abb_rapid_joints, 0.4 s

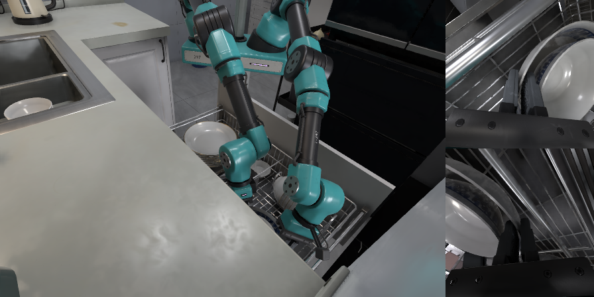R joints -20 94 52 -28 26 112, 773 131 78, 24 21 -95, -90 -32 -30, 7. L joints 10 93 28 8 39 -12, 867 260 67, 37 -35 -86, 6 -92 39, 9. Camera 1197 105 708, -73 -8 -68, -16 98 6
T_ROB_R: MoveAbsJ [-20.4,94.1,51.8,-27.9,26.1,111.6], vmax, fine, tool0;
T_ROB_R: g_MoveTo 7.4;
T_ROB_L: MoveAbsJ [9.7,92.7,27.6,8.5,38.8,-11.6], vmax, fine, tool0;
T_ROB_L: g_MoveTo 8.8;

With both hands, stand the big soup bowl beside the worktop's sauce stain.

T_ROB_R: MoveAbsJ [-22.6,88.0,61.1,-33.3,24.9,119.4], vmax, fine, tool0;
T_ROB_R: g_MoveTo 0.1;
T_ROB_L: MoveAbsJ [9.4,82.6,43.6,10.4,32.3,-12.5], vmax, fine, tool0;
T_ROB_L: g_MoveTo 0.1;
